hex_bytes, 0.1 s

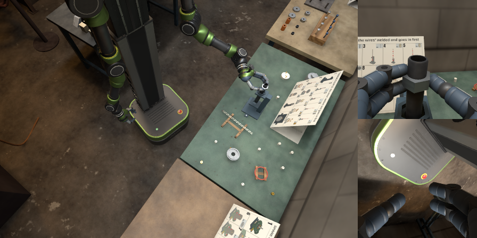R -355 1402 642, 39 84 37, -2 -40 92, 30, tips 0 -24 145, 12 23 146, -12 23 146. L 458 1039 651, 75 7 -66, -67 9 -74, 22, tips 0 21 144, 12 -19 145, -12 -18 145. Base. Camera 2042, -2 92 40, 100 2 0

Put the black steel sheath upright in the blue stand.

800800800800800800C2F8008008008008008008008008007F5800804800800800F09800800800800800800800800800800800800
